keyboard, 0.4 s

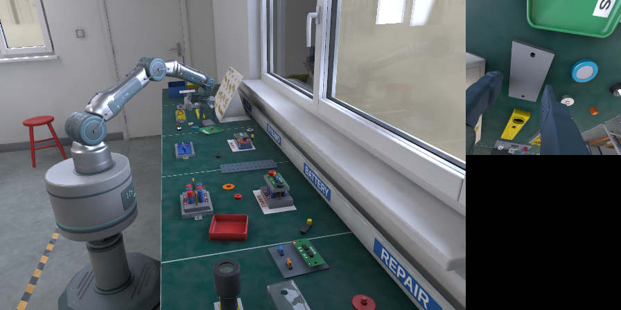R -212 596 1966, -20 93 30, -93 -8 -36, 67. Base. Camera 629, -2 39 92, 100 5 0

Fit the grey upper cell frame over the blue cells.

> d3 f11
